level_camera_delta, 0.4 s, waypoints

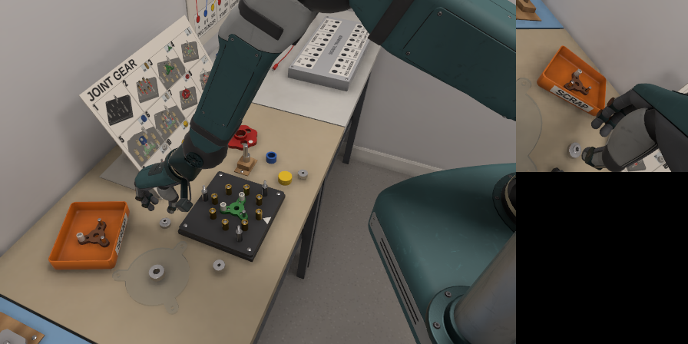R -202 640 524, -2 100 8, -95 -4 31, 26, tips 15 25 125, 24 66 125, 6 66 126. Base. Camera 733, 0 72 70, 100 -1 0

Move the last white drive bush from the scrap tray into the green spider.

R385508477496497507493t500505499i500496500m500497499 B500500500
